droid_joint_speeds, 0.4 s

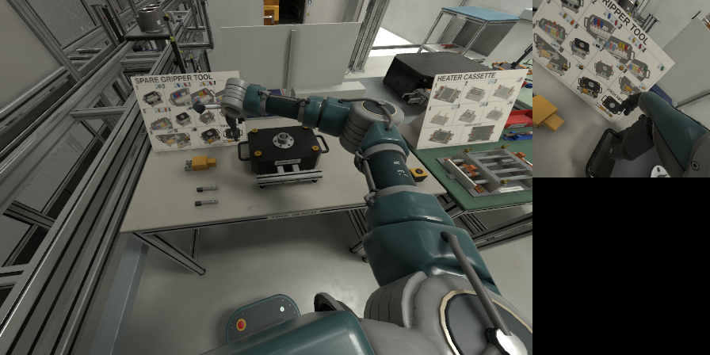R joints 86 31 -88 84 51 -68 63, 692 -69 997, 7 1 -100, 100 -4 7, 67, tips 15 6 124, 24 88 125, 6 88 125, -10 40 65, -21 39 59. Torso joints 706. Base. Head -17 52. Camera 126 -25 1420, 59 -18 -79, -29 -96 0

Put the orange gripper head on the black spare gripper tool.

[0.02, -0.62, -0.07, -0.33, -0.18, -0.25, 0.45, 0.30, 0.000, 0.000, 0.000, 0.000, 0.000, 0.000, 0.000, 0.000, 0.000, 0.000, 0.000, 0.000, 0.000, 0.000, 0.000, 0.000, 0.000, 0.000, 0.000, 0.00, 0.00]
